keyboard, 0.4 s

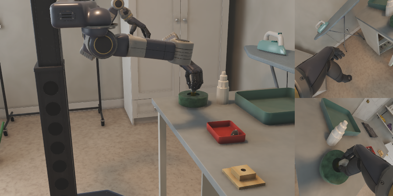R 209 429 1482, 0 100 1, 81 1 -58, 17, tips 16 31 124, 20 63 125, 3 63 125, -12 58 121, -28 59 110. L -50 265 1866, 0 100 0, -98 0 -21, 73, tips 15 -3 124, 21 -91 125, 4 -91 125, -12 -92 122, -28 -93 108. Base. Camera 1312, -1 31 95, 100 2 0

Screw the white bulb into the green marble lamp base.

R> d1 e22 x1 thumb -2 -15 5 index 0 11 3 middle 0 7 2 ring 0 1 0 little 0 1 0
